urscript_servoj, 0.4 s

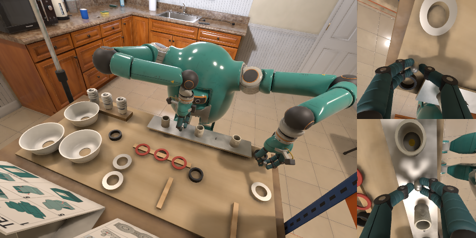R joints 121 41 -78 124 101 -83 -69, 317 5 933, 0 0 -100, -100 3 0, 10, tips 0 -13 145, 12 14 146, -12 14 146. L joints 71 106 -45 126 -75 84 -29, 374 364 936, -2 0 -100, 33 -94 0, 8, tips 0 12 145, 12 -13 146, -12 -13 146. Torso joints 416. Base. Camera 864 139 1462, -73 -20 -65, -35 93 9
servoj([2.1058, 0.7103, -1.3572, 2.1678, 1.7627, -1.4522, -1.2083]) # right
rq_move(235) # right
set_thumb([0.000, -0.013, 0.145]) # right
set_index([0.012, 0.014, 0.146]) # right
set_middle([-0.012, 0.014, 0.146]) # right
servoj([1.2440, 1.8588, -0.7847, 2.1909, -1.3075, 1.4649, -0.4995]) # left
rq_move(239) # left
set_thumb([0.000, 0.012, 0.145]) # left
set_index([0.012, -0.013, 0.146]) # left
set_middle([-0.012, -0.013, 0.146]) # left
set_torso([0.416])
set_base([0.000, 0.000, 0.0000])

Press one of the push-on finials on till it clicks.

servoj([2.1304, 0.7163, -1.3109, 2.1584, 1.8454, -1.4789, -1.2132]) # right
rq_move(196) # right
set_thumb([0.000, -0.024, 0.145]) # right
set_index([0.012, 0.022, 0.146]) # right
set_middle([-0.012, 0.023, 0.146]) # right
rq_move(255) # left
set_thumb([0.000, 0.005, 0.142]) # left
set_index([0.012, -0.008, 0.144]) # left
set_middle([-0.012, -0.006, 0.144]) # left
set_base([0.000, 0.000, 0.0001])
